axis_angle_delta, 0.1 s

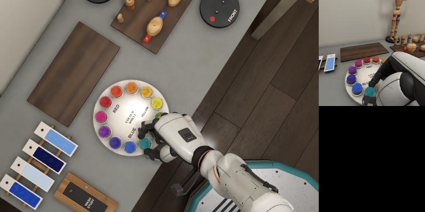R 580 20 44, 25 49 -83, 91 -42 3, 12, tips 21 43 177, 21 90 178, 10 63 90, -14 60 81, -31 59 74. Base. Camera 559 -19 1357, 5 -4 -100, -72 -70 0

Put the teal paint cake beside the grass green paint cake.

position: 0.1 0.0 -0.5; rotation: -0.36 -0.69 -0.63 0.1; gripper: 0.0; thumb: 0.1 0.4 -0.1; index: 0.0 -0.5 -0.1; middle: 0.0 0.0 0.3; ring: 0.0 -0.1 0.2; little: 0.1 0.0 0.1
base: 0.0 0.0 0.0
